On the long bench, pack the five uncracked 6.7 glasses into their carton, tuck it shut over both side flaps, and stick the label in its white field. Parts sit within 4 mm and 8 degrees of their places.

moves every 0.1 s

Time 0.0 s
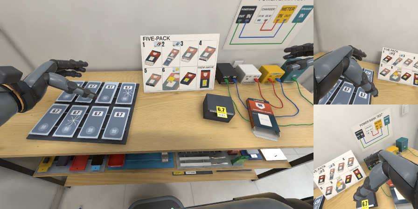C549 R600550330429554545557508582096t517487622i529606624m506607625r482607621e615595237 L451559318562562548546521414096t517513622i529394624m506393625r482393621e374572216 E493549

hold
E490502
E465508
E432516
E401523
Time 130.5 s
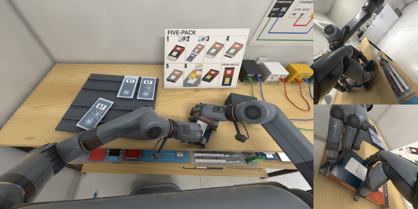C554 R553629316495599512417490555096t517487622i529602625m506600625r483601621e614594222 L540627294540590516408539510009t525471623i526428624m506464573r488467568e415605270 E496553

Ri501494501r498498500 L501504503501501500500
Ri501494501r498498500 L501503502501502500500
Ri501494501r498497501
Ri501494501r498497501
Ri501494501r498497501 Lt500501500
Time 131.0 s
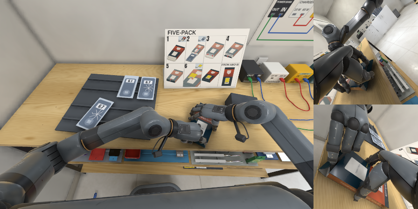C554 R553629316495599512417490555096t517487622i529602625m506600625r483601621e614594222 L540627294541590516409539512009t526471623i526428624m506464573r488467568e415605270 E496553

Ri501494501r498498500
Ri501494501r498498500 L501502501500501501500
Ri501494501r498498500 L501502503499505501500
Ri501494501r498497501 L502502504498509502500
Ri501494501r498497501 L502502505498510503500
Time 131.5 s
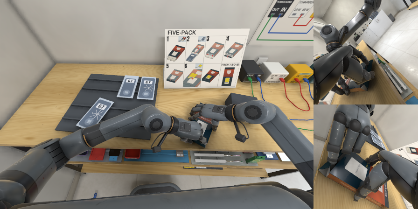C554 R553629316496599512417490555096t517487622i529602625m506600625r483601621e614594222 L540627295540591511409538519010t527472623i526428624m506464573r488467568e417604273 E496553

Ri501494501r498497501 L503502505499510503500t499500500
Ri501494501r498498500 L502502505499511504500
Ri501494501r498498500 L502501505499511504500t499501500i500501500
R499501500i501494501r498498500 L503501505499509503500t499501500
Ri501494501r498497501 L503501505499508502500
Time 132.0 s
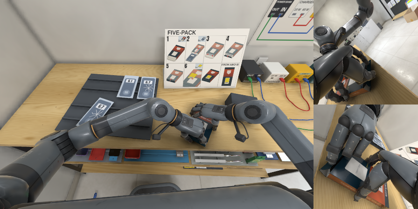C554 R553629316496599512417490555096t516487622i529602625m506600625r483601621e614594222 L541627296536593501412533535010t531473623i526428624m506464573r488467568e422601279 E496553

Ri501494501r498497501 L502500504499507502500t498501501
Rt502517504i501494501m499495500r498497501 L501500504499506501500
Rt503517504i501494501m499495500r497498500
Ri501494501m499495500r497498500 L501500503
Ri501494501m499495501r497498500
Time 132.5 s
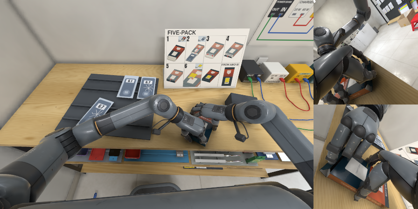C554 R553629316495599512417489555096t516488622i529602625m506601625r483601621e614594222 L541627296535594497414533540011t533474623i526428624m506464573r488467568e425601281 E496553

Ri501494501m499495501r497497501
Ri501494501m499495500r498497501
Ri501494501m499495500r497497501 L501500503502500502500
Ri501494501m499495500r497498500 L503499504505502505500
Rt503517504i501494501m499495500r497498500 L504499504508504507500
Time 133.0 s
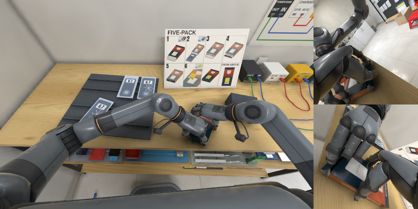C554 R553629316495599512417489555096t516488622i529602625m506601625r483601621e614594222 L542627297530595500414527543011t534474623i526429624m506464573r488467568e426599283 E496553

Ri501494501m499495500r497498500 L504499504508506506500
R499501498i501494501m499495500r497497501 L503499504506507503500
Ri501494501m499495500r497497501 L501501503504507502500t498500500
Ri501494501m499495500r497497501 L501502502503505501500
Ri501494501m499495500r497498500 Lt499501500
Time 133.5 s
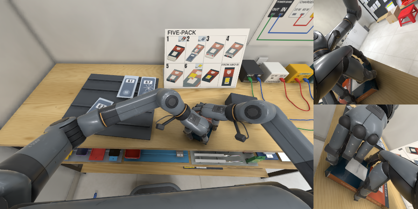C554 R553629316495599512417489555096t516488622i529602625m506601625r483601621e613594222 L543626297527596505418520553011t533474623i526428624m506464573r488467568e429595287 E496553

Ri501494501m499495501r497498500 Lt500501500
Rt504517504i501494501m499495501r497498500
Ri501494501m499495500r497497501
Ri501494501m499495500r497497501 L499503502501501499500
Rt503517504i501494501m499495500r497497501 L499503503499503493500
Ri501494501m499495500r497498500 L499502503498505489500
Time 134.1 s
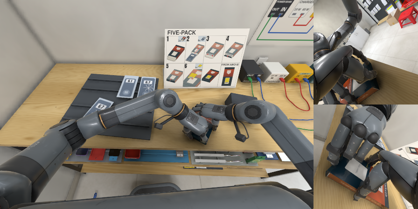C554 R553629316495599512417489555096t517488622i529602625m506600625r483601621e613594222 L543626298533594503421527555011t534474623i526428624m506464573r488467568e429597286 E496553

Ri501494501m499495500r497498500 L499501502499506489500
Ri501494501m499495500r497498500 L500499502500506490500t500501500
Ri501494501m499495500r497497500 L502499502501506492500
Rt501517504i501494501m499495500r497497501 L502499502502505494500
Ri501494501m499495500r497497501 L502500502501505496500t499500500
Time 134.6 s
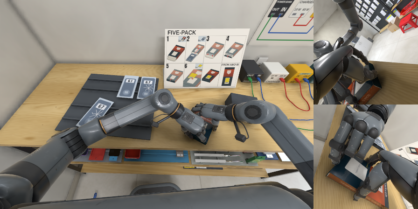C554 R553629316495599512417489555096t517488622i529602625m506600625r483601621e614594222 L543625299547588499432537563012t537475623i526428624m506464573r488467568e429602281 E496553

Ri501494501m499495501r497497501 L501500502501504498500t499500500
Ri501494501m499495501r497498500 Lt499500500
Ri501494501m499495500r497498500 Lt499500500
R500500500500500500500i501494501m499495500r497498500 L500500500500500500500t500501500
Ri501494501m499495500r497497501
Ri501494501m499495500r497497501
Ri501494501m499495500r497497501 Lt500501500
Rt501517504i501494501m499495500r497498500
Ri501494501m499495500r497498500 Lt501500500
Ri501494501m499495500r497498500 L501500502
